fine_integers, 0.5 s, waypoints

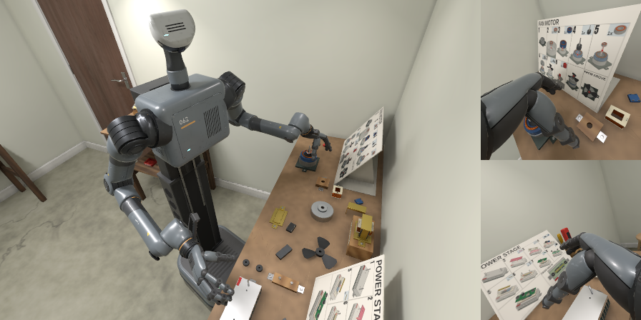R 463 -240 211, 77 50 -39, 61 -76 22, 96, tips 17 -13 122, 29 106 123, 6 107 125, -18 107 121. L 368 493 163, 30 -9 -95, -16 -99 4, 96, tips 17 13 122, 29 -105 124, 6 -107 124, -13 -40 67. Base. Camera 746 -434 897, -56 55 -62, 74 67 -7
46297,-24001,21058,-22737,-9874,-16151,9600,1685,-1271,12193,2906,10599,12349,560,10702,12461,-1797,10682,12107,36801,49334,16325,30302,-2268,4722,9600,1701,1271,12178,2895,-10499,12385,560,-10715,12443,-1310,-4020,6675,0,0,0

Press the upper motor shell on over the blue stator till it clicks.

46290,-24033,21093,-22729,-9873,-16155,9600,1682,-1267,12195,2905,10593,12351,560,10697,12462,-1797,10676,12109,46450,32490,9829,27927,-7952,7330,9600,1712,1285,12174,2865,-10608,12372,560,-10704,12517,-1312,-4020,6686,-3,0,1
